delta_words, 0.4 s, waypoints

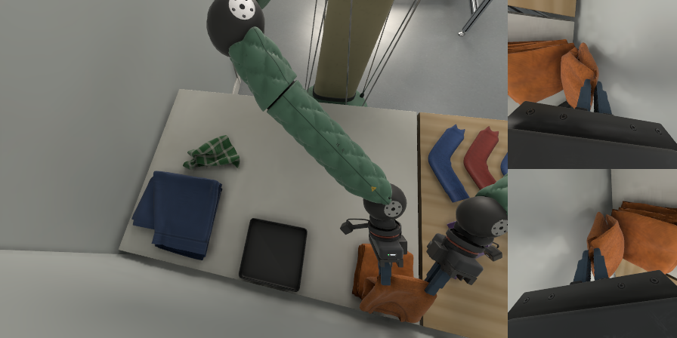R 242 701 -40, 7 59 -80, 11 80 60, 8. L 343 702 -60, -37 59 -71, -12 -79 -60, 7. Base. Camera 881, -12 93 36, 99 13 0

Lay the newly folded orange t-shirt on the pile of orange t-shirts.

R right 11 down 46 away 52 tipnear 2 close 1 L right 11 down 48 away 52 tipnear 2 tipleft 1 close 1 B500500500
